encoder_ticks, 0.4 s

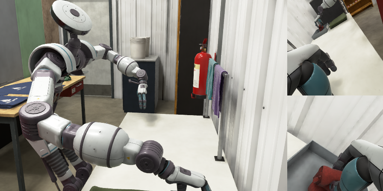R joints 66 67 -49 68 84 -31 -11, 813 -691 900, 24 0 -97, 97 2 24, 14, tips 19 42 152, 30 76 154, 6 78 154. L joints 78 93 -81 122 127 -42 -73, 455 355 923, 4 -17 -98, -26 95 -17, 76, tips 21 -10 153, 30 -106 155, 6 -106 154. Torso joints 490. Base. Camera 739 -1475 1502, -14 96 -26, 99 15 0
2795,2814,1491,2817,3007,1692,1922,14,19,42,152,30,76,154,6,78,154,2933,3100,1127,3432,3488,1574,1218,76,21,-10,153,30,-106,155,6,-106,154,490,0,0,2048

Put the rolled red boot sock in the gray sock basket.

2785,2769,1510,2758,3039,1743,1855,0,23,54,149,29,68,152,6,74,152,2932,3101,1127,3432,3489,1574,1218,76,21,-10,153,30,-107,155,6,-106,154,490,0,0,2048
